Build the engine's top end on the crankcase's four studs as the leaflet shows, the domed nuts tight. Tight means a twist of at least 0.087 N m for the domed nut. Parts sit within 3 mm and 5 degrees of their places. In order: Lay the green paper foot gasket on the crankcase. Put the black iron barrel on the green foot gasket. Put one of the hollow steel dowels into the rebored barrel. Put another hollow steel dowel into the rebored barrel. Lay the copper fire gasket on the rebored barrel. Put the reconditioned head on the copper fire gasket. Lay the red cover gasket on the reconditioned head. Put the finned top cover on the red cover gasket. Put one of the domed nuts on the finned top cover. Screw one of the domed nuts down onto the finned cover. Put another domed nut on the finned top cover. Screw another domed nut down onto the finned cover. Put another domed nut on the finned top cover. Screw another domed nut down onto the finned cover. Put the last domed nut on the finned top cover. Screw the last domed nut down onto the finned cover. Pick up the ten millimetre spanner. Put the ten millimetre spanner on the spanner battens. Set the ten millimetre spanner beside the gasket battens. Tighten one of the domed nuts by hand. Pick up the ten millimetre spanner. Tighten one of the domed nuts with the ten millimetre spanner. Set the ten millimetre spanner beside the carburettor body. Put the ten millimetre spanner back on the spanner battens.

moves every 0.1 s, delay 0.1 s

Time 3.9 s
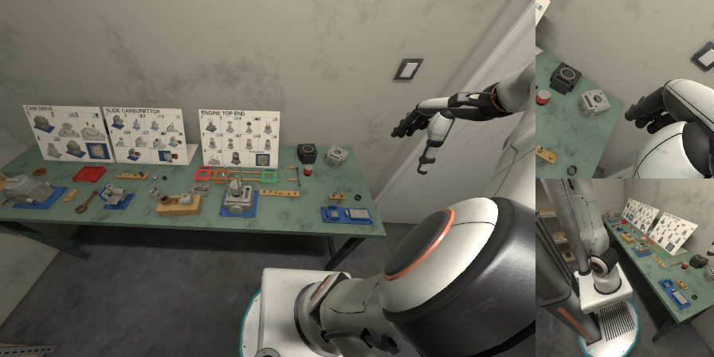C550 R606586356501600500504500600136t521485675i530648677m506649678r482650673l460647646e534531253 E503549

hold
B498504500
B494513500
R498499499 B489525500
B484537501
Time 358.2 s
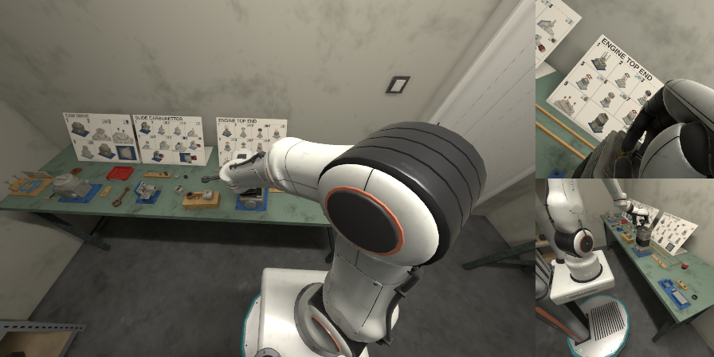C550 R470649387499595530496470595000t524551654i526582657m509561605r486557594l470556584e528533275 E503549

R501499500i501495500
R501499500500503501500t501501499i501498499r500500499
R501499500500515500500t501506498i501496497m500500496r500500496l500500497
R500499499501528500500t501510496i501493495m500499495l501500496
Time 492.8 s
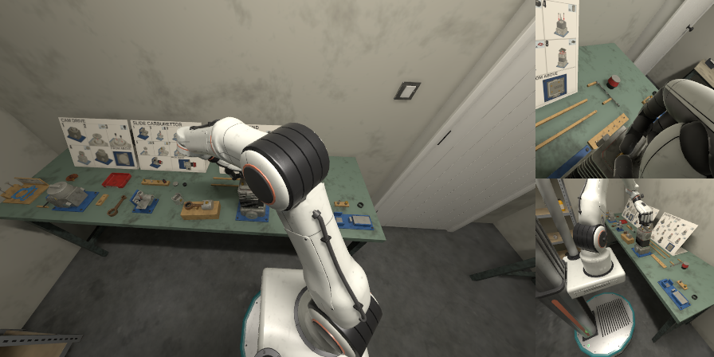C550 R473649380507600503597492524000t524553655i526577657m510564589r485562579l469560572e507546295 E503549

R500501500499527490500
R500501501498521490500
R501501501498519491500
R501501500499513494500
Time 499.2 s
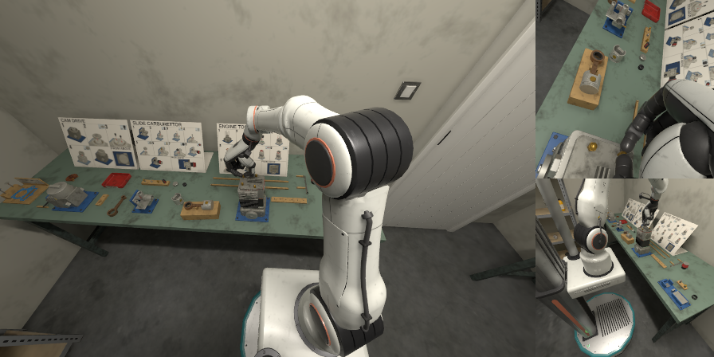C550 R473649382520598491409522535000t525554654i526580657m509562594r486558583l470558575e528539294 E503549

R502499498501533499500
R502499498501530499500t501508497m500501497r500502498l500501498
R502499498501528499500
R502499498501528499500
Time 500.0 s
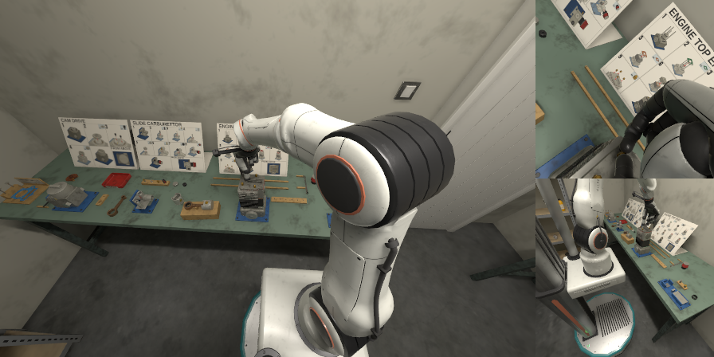C550 R474649381506598479472522593000t524554654i527579657m509564589r485561579l469559572e529535283 E503549

R502499497501530499500
R502499497501532499500
R502499497502533498500
R501500497504534497500
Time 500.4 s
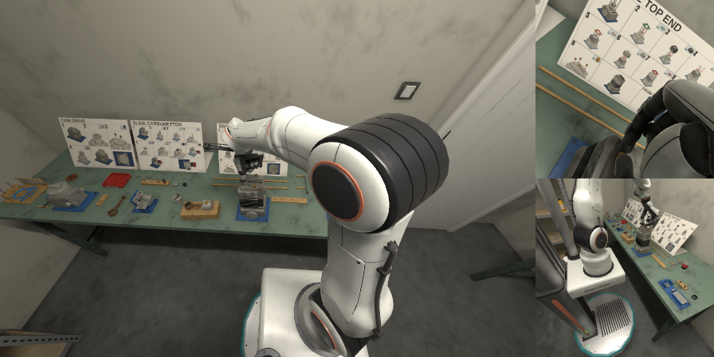C550 R474649381495598480517521596000t524554654i527579657m509564589r485561579l469559572e527535282 E503549

R500500496507534495500
R500500496510534493500
R499501497510537491500
R499502498507541490500
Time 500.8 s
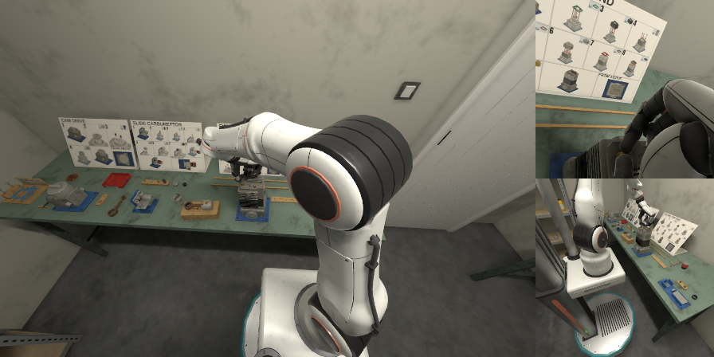C550 R473649380494600495564507577000t524554654i527578657m509564589r485561579l469559572e521536284 E503549

R498502499505544490500
R498502500503541490500
R499502501502537490500
R499501501501534490500
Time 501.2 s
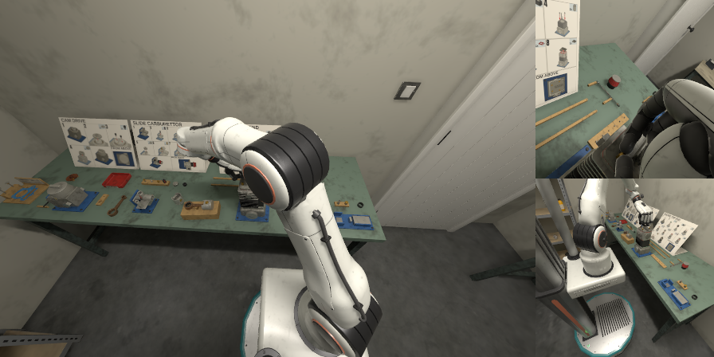C550 R473649380507600503597492525000t523553654i527578657m509564589r485561579l469559572e506546295 E503549

R500501501500528490500
R500501501499522490500
R501501501498519491500
R501501501499513494500
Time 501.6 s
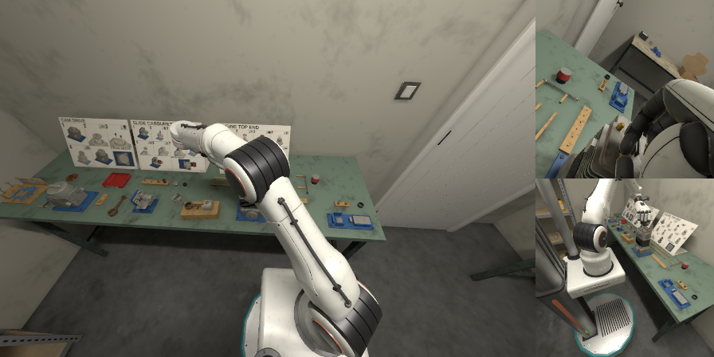C550 R473649380522598497597478486000t523553654i527578657m509564589r485561579l469559572e496561308 E503549

hold
hold
hold
R502498500t502506498i500495497
R502496500t500501500i500499500
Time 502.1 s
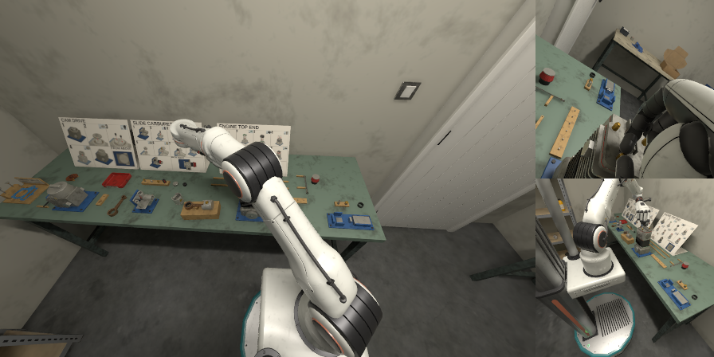C550 R473649380525597495594475478000t523553654i527578657m509564589r485561579l469559572e493567312 E503549

R502494500t500499500i500501500
R503493500500497501500t500498499i500502500
R503495499500490504500t500497499i500504500
R503497497500483508500t501496500i500506500m500499502r500499501l500499501
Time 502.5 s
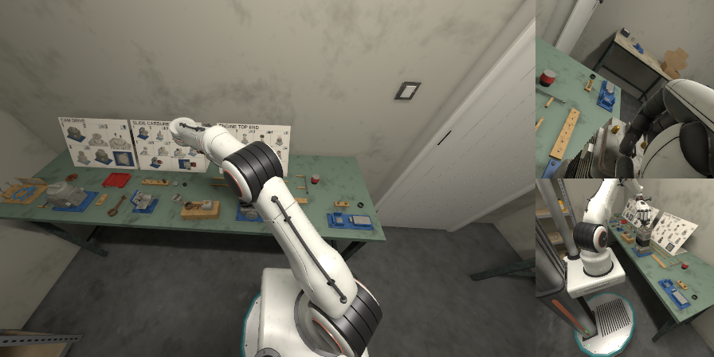C550 R474647380525597495595475480000t522551655i527578657m509564589r485561579l469559572e493566311 E503549

R502498497501480509500t501496500i499506500m500498507r500499502l500499502
R502499498501477510500t501499500m500498510r500497509l501497507
R502499498499470510500t501500500m500498510r501498506l500498505
R503498498498465510500m499500508l499500506
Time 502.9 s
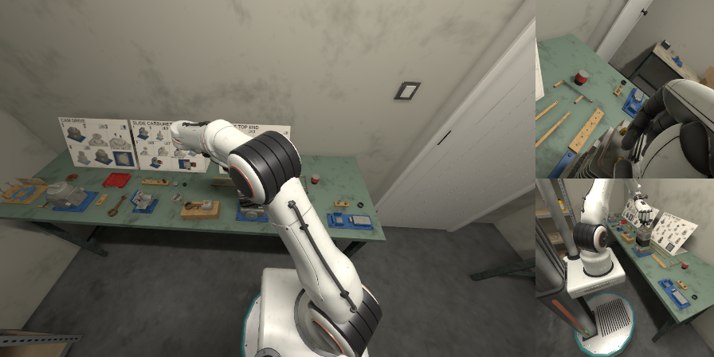C550 R474647380513599501599487509005t523548654i526585657m509562596r485559582l469558575e501553302 E503549

R503497499497462510500m500500503r501498505l500499505
R503497500495458510500m500500503l501499506
R503497500493456510500m500500503r500498504
R502496500492460509500r499500503l501500502
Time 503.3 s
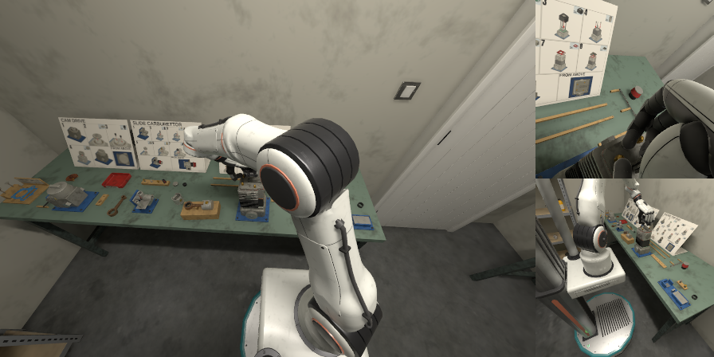C550 R474647380500600498579502562004t524548654i526586657m509561602r487556590l469555582e515540288 E503549

R502496501492466507500
R501498502491468506500
R501498502493468505500r500501501
R501497502498467503500
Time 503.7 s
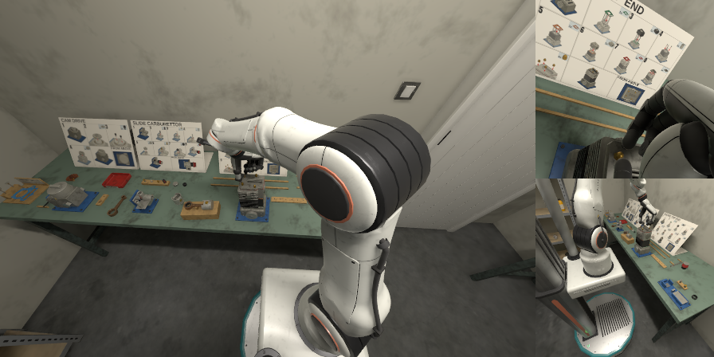C550 R473647380495598482534519592004t524548654i526586657m509561605r486556593l470556584e524535283 E503549

R501497501500466502500
R501499500500467501500
R500499501501470501500
R500498501501471502500
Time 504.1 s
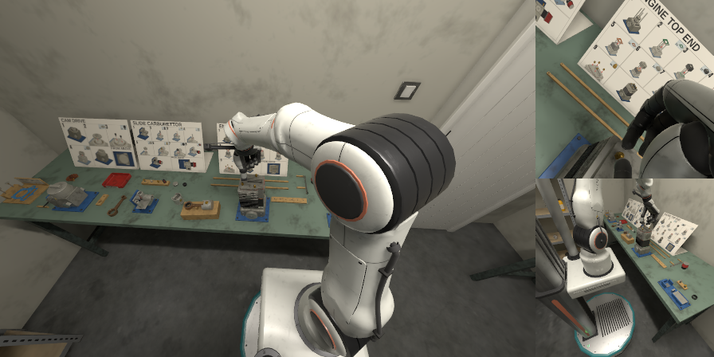C550 R473647381504597478486522596004t524548654i526586657m509561605r486557594l470556584e528534282 E503549

R500498500500471502500
R500498500500471501500
R500499500500472501500
R500499499500471501500
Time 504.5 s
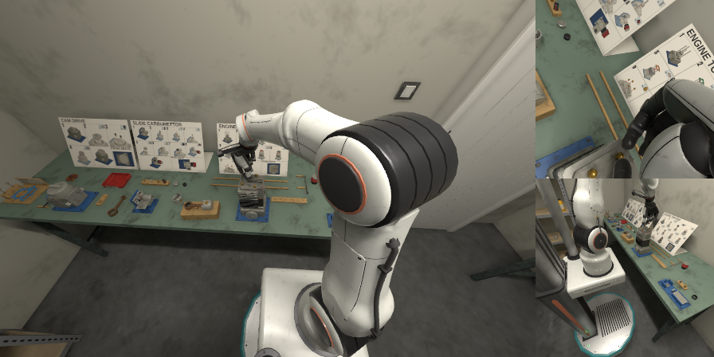C550 R473646381513598483446522581004t524548654i526586657m509561605r486557594l470556584e529535284 E503549

R500499499499470501500
R500499499499469501500
R500499499499468501500
R500499499499465501500
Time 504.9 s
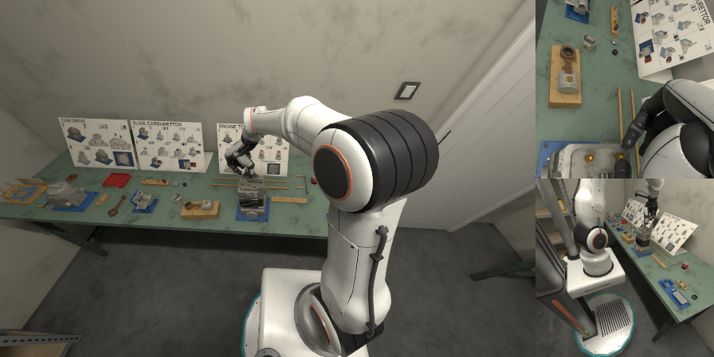C550 R473647381520597490416522549004t524548654i526586657m509561605r486557594l470556584e529536289 E503549

R499499498499461501500
R499499498498460502500
R501499498497460504500
R502500498497461507500
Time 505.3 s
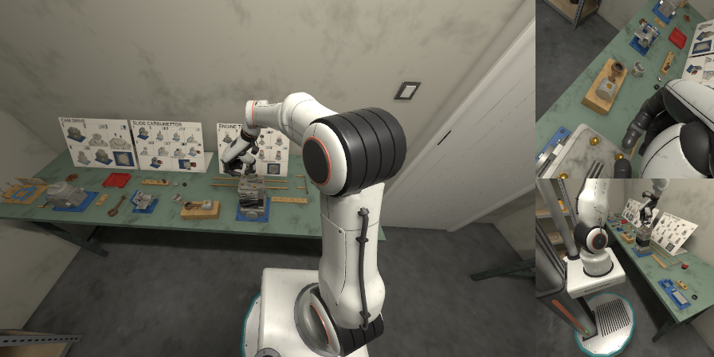C550 R472646382522598502402522497004t524548654i526586657m509561605r486557594l470556584e527540297 E503549

R502501499495461510500
R502505499492462511500
R502509500490465511500
R501507500492479507500
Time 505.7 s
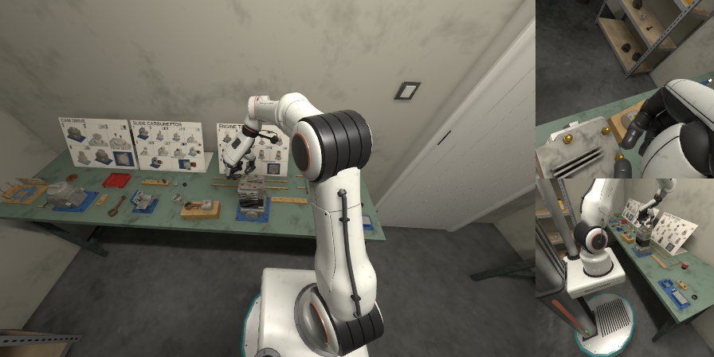C550 R472647381506600506419508441004t524548654i526586657m509561605r486557594l470556584e524548309 E503549

R500502499496493503500
R501499498
hold
hold
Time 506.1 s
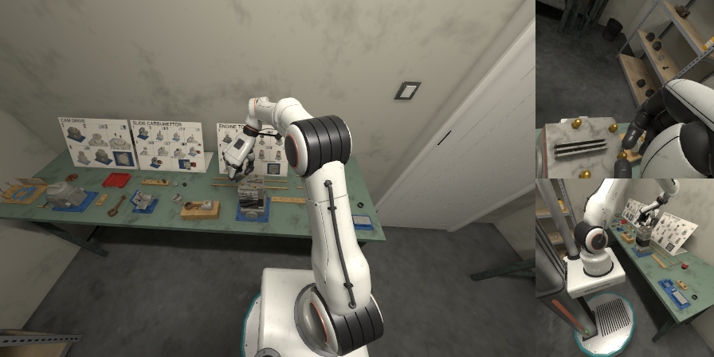C550 R472649381498600500432499427004t524548654i526586657m509561605r486557594l470556584e523554316 E503549

hold
R501500499t500505500i500495500
R501501499
R501501499500500499500i500495500
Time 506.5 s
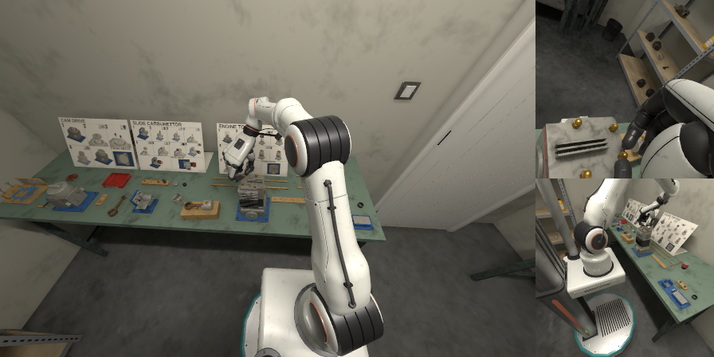C550 R472649381499600499432499427003t524549654i526585657m509561605r486557594l470556584e523554316 E503549

Rt500498501i500495500
Ri500495500
R500499498501503499500t500501499i500498498
R500498499505516495500t501506497i501495496m500501497r500501497l501500497
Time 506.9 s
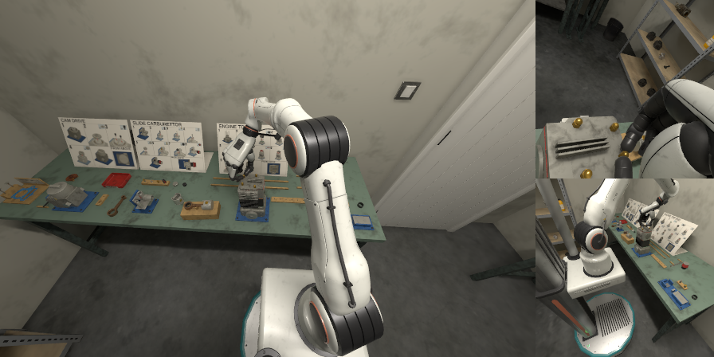C550 R472650381500600499432499427000t524550655i526580658m509561605r486557594l470556584e522554317 E503549

R501498499508529490500t502512495i502491494m500499495r500500496
R501496498508536489500i502490496m500500495r500500496l501501496
R500497499506538490500m500500495r500500496l501501496
R500497499504539492500t501509497m500500495r500500496
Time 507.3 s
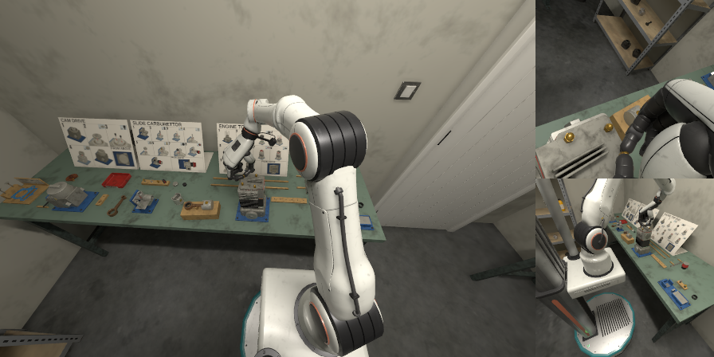C550 R472650382514599505411514457000t525555653i527577656m509561601r486557590l470556581e524546307 E503549

R501498500503540496500i501491495m500500496r500501496l500501497
R502499500502541500500m500500496r500501496l500501497
R503498500502539501500t502510496i502491495m500500496r500501496l500501497
R503498500502537500500m500500496r500501496l500501497
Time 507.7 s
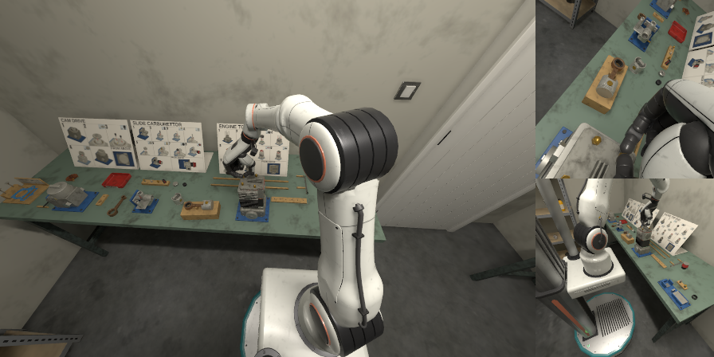C550 R473650382522597495404523515000t524555654i526577656m509562596r486558585l470557577e527540297 E503549

R503499500502535500500m500500496r499501496l500501497
R503499499502532500500t502510495m500501497
R503499499502530499500m500502498r499502498l500501498
R502499499501528499500
